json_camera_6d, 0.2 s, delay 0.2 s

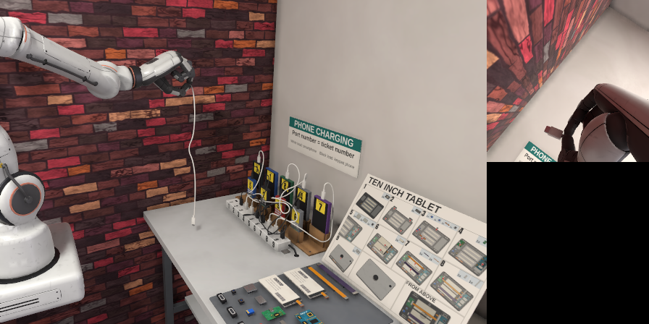R -169 -250 1261, 65 39 65, 45 -89 8, 0, tips 24 57 156, 26 75 157, 9 64 89, -14 60 80, -31 59 72. Base. Camera 662, 3 -95 -32
{"arm": {"position": [-0.169, -0.250, 1.261], "rotation": [-0.607, -0.242, 0.757, 0.454, -0.887, 0.080], "gripper": 0.000, "thumb": [0.024, 0.057, 0.156], "index": [0.026, 0.075, 0.157], "middle": [0.009, 0.064, 0.089], "ring": [-0.014, 0.060, 0.080], "little": [-0.031, 0.059, 0.072]}, "base": [0.000, 0.000, 0.000]}

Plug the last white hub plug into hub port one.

{"arm": {"position": [-0.169, -0.273, 1.265], "rotation": [-0.595, 0.211, 0.776, 0.078, -0.945, 0.318], "gripper": 0.000, "thumb": [0.026, 0.069, 0.149], "index": [0.029, 0.064, 0.150], "middle": [0.009, 0.063, 0.090], "ring": [-0.014, 0.061, 0.080], "little": [-0.030, 0.059, 0.073]}, "base": [0.000, 0.000, 0.000]}
